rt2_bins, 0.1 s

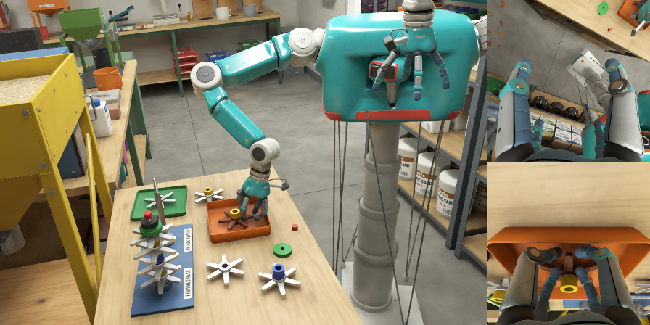R 322 -426 877, 8 -26 -96, 88 -43 19, 33, tips 0 -22 123, 22 0 123, 0 25 124, -26 0 123. L 419 -18 1305, 0 0 -100, 0 -100 0, 126, tips 0 73 123, 73 0 123, 0 -73 123, -73 0 123. Base. Camera 1358 -209 1597, -87 -19 -46, -17 98 -8

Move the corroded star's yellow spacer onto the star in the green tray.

0 128 129 137 130 129 126 176 128 125 129 131 128 129 128 130 128 127 128 128 128 128 128 128 128 128 0 128 128 128 128 128 128 128 128 128 128 128 128 128 128 128
